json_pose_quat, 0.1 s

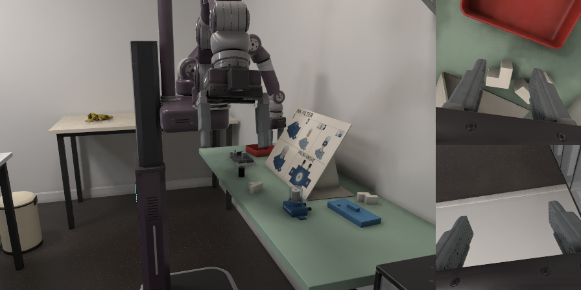R -35 -739 1144, -7 -38 -92, 100 -2 -6, 94. L 471 187 882, 0 0 -100, 96 29 0, 54. Base. Camera -210 -1278 1284, 25 94 -25, 97 -26 -1
{"right": {"position": [-0.035, -0.739, 1.144], "rotation": [0.114, 0.696, 0.691, -0.160], "gripper": 0.094}, "left": {"position": [0.471, 0.187, 0.882], "rotation": [0.002, 0.595, 0.804, 0.001], "gripper": 0.054}, "base": [0.000, 0.000, 0.000]}

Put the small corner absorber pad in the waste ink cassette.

{"right": {"position": [-0.035, -0.739, 1.145]}, "left": {"position": [0.473, 0.181, 0.877], "gripper": 0.049}}
